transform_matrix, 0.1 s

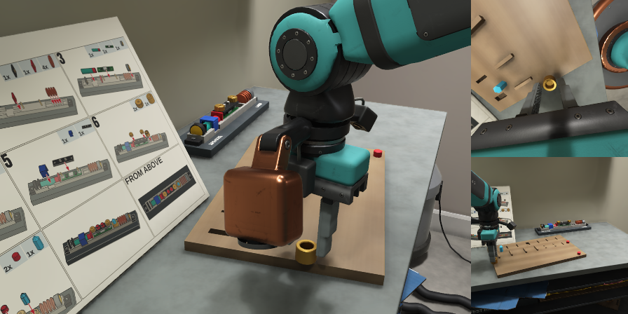R 457 -27 44, 0 0 -100, -100 -7 0, 33. Camera 218 395 358, 58 -71 -40, -77 -64 1
matrix: 0.067 -0.998 0.001 0.457 -0.998 -0.067 0.000 -0.027 0.001 -0.001 -1.000 0.044; gripper: 0.033

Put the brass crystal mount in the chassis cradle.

matrix: 0.067 -0.998 0.001 0.457 -0.998 -0.067 -0.001 -0.027 0.001 -0.001 -1.000 0.038
